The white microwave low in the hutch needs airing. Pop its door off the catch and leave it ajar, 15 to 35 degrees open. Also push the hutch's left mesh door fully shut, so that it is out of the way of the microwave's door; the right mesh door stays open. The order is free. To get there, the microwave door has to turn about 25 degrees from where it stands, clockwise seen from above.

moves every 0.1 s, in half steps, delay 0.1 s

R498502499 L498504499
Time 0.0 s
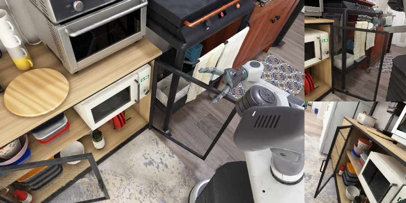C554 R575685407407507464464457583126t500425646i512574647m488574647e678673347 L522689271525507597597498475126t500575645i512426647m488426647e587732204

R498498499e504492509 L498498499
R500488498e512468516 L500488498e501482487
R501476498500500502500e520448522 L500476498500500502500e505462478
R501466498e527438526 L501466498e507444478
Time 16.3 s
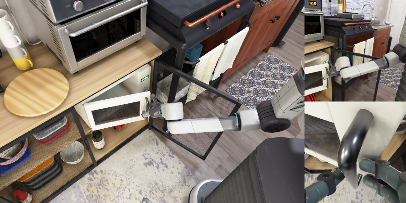C554 R509737408455574550574500567021t500479645i512516645m488518646e623672358 L522637271525507597597498475126t500575645i512426647m488426647e593662190

R516494480t500488500i500515501m500514500
R525490469t500488500i500515500m500514500
R530484464i500510500m500509500
R536476456
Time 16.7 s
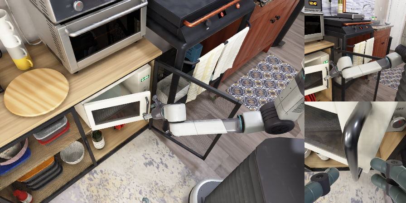C554 R513735403455575550574500567047t500467645i512531646m488532646e629671355 L522637271525507597597498475126t500575645i512426647m488426647e593662190

R541468450e558494477
R546462445e564490476
R544460446e562488474
R534464456e550488479
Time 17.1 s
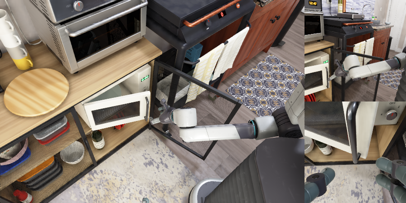C554 R522727393455574549574500567052t500465645i512534646m488534646e640670349 L522637271525507597597498475126t500575645i512426647m488426647e593662190

R525474469
R513488484
hold
R498502499
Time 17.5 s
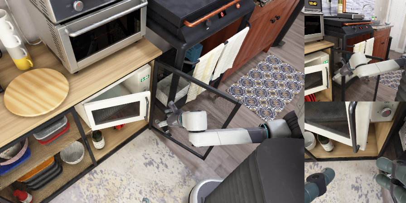C554 R527722387455574550574500567052t500465645i512534646m488534646e644669346 L522637271525507597597498475126t500575645i512426647m488426647e593662190

hold
hold
hold
hold
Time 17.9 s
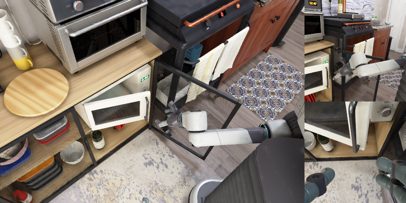C554 R527722387455574550574500567052t500465645i512534646m488534646e644669346 L522637271525507597597498475126t500575645i512426647m488426647e593662190

hold
hold
hold
hold
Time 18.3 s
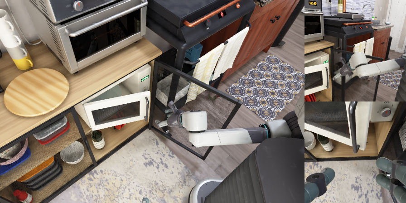C554 R527722387455574550574500567052t500465645i512534646m488534646e644669346 L522637271525507597597498475126t500575645i512426647m488426647e593662190

hold
hold
hold
hold
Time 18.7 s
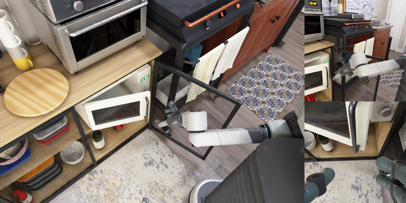C554 R527722387455574550574500567052t500465645i512534646m488534646e644669346 L522637271525507597597498475126t500575645i512426647m488426647e593662190

done
